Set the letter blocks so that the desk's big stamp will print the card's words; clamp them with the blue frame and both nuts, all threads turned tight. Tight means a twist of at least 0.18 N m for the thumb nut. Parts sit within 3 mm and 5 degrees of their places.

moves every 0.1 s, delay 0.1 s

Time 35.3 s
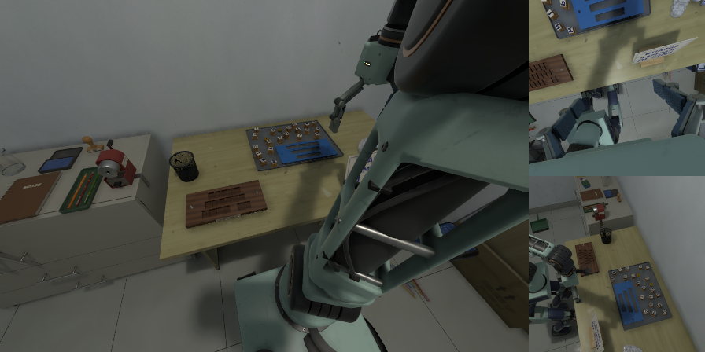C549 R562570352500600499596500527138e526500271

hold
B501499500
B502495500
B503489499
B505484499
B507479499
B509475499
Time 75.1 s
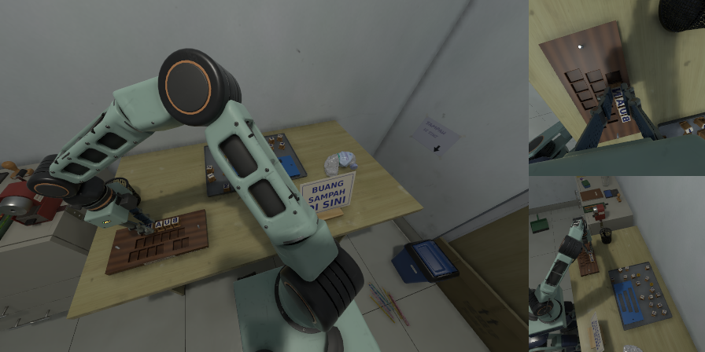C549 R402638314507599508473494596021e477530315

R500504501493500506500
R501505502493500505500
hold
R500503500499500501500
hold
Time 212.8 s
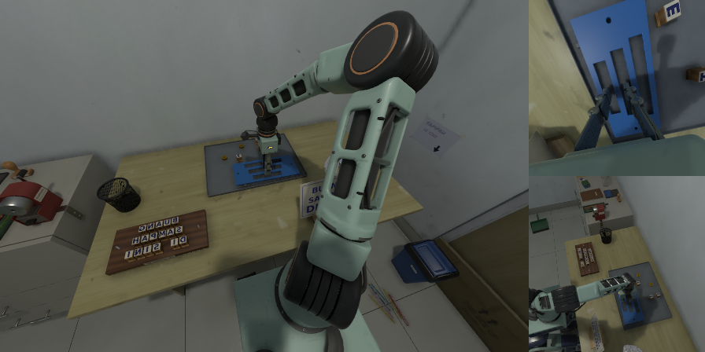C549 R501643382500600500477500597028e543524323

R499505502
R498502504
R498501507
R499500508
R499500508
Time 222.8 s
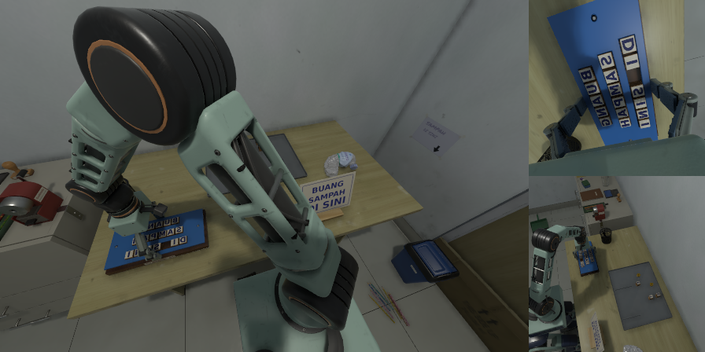C549 R412644307501600500527500404127e477517291

R501505500
R500504500
R500504500
R500503500
hold
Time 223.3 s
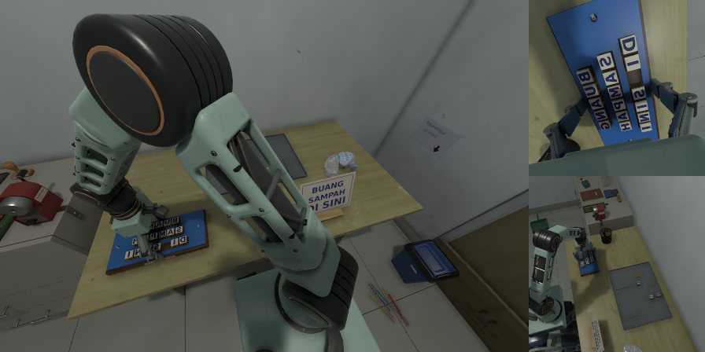C549 R412646307501600500527500404127e476517291

hold
R500502500500500500511
hold
hold
hold
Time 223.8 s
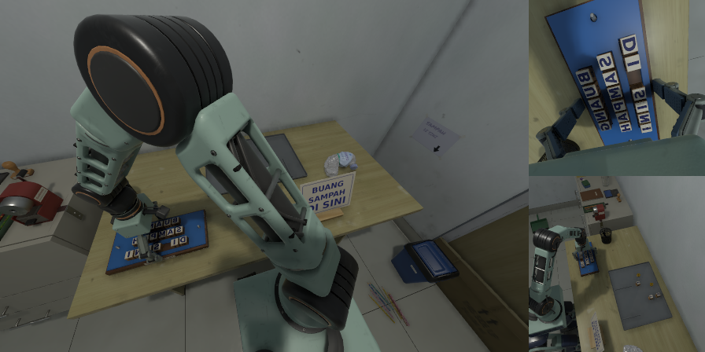C549 R412646307501600500527500404138e476518291

R500496500
R500490500
R500481500e510494499
R500474500
R500472500
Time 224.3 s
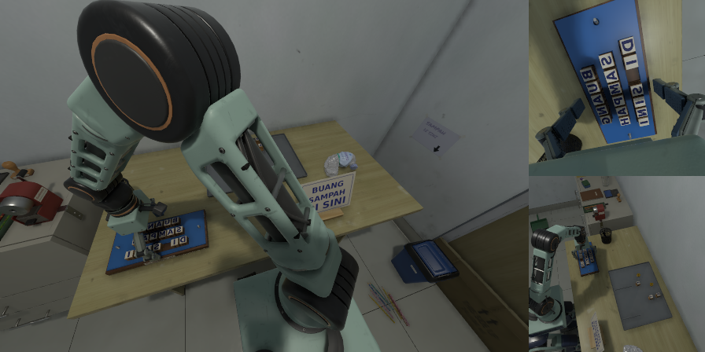C549 R412639307501600500527500404138e480515290

R500475500
R500483500
R500493500
hold
hold
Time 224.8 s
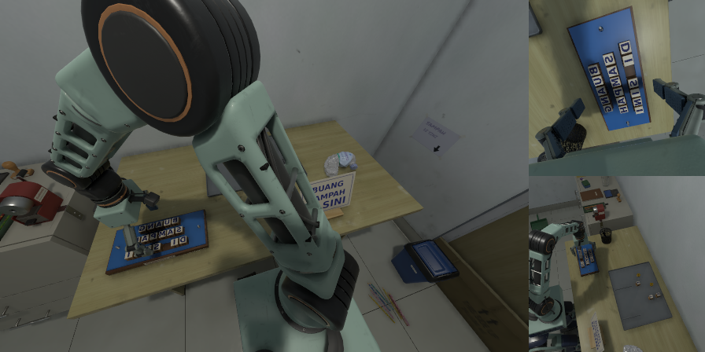C549 R412631307501600500527500404138e483513289

R500500500
R502500505500497500460
R507500514500492500460
R514501528500484500460
R520502543500474500460
R525503554500468500460
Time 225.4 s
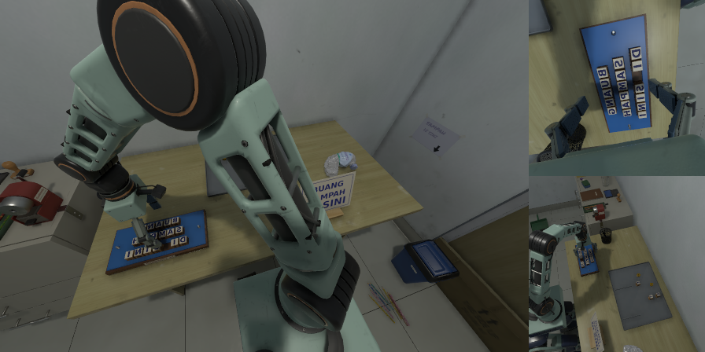C549 R416631316501600500544500410112e486513293

R527503558500465500460
R528503558500465500460
R528503558500465500461e517508531
R527502558500465500500
R527501558500465500500
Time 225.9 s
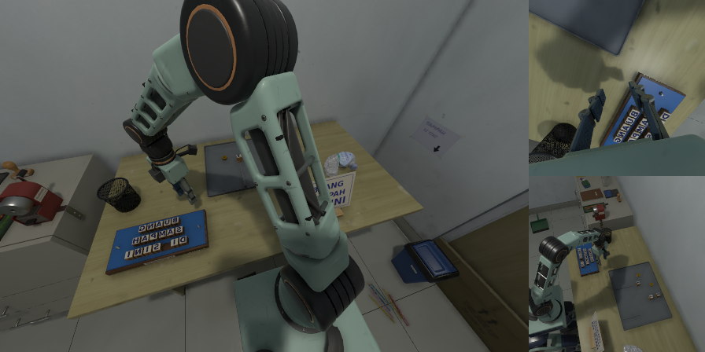C549 R431633346500600499589499454040e495516309

R527500558500464500500
R527500557501464500500
R527500557501465500500
R527500558501465500500
R528500558500465500500
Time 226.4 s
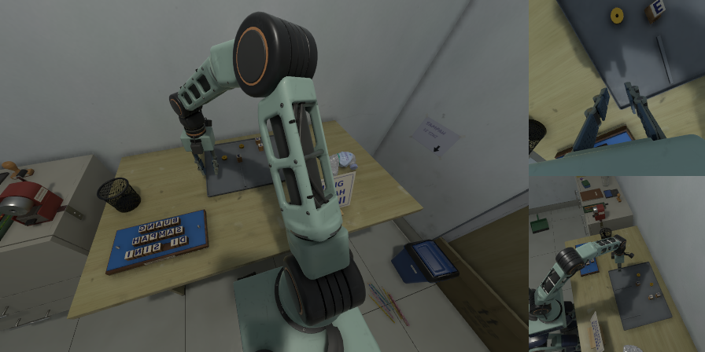C549 R446633377500600499598500518037e504525325

R527501558500464500500e518529532
R527501558501464500500
R528500558501465500500
R527500558501465500500
R526502556501466500500
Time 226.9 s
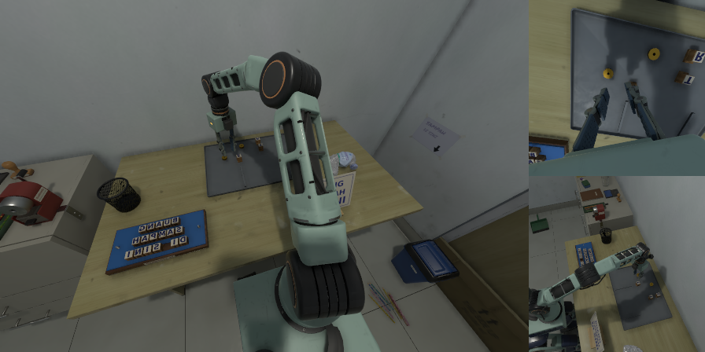C549 R462633409500600499567501575037e511543341

R522506548501471500500
R515510535501478500500
R507510520501487500500
R502505508
R500500502
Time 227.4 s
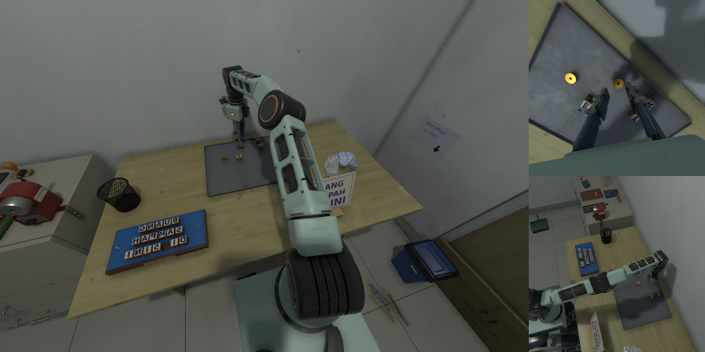C549 R471637427500600498532501595037e509560349

hold
hold
R498504500501499500500
R497507501
R498512501
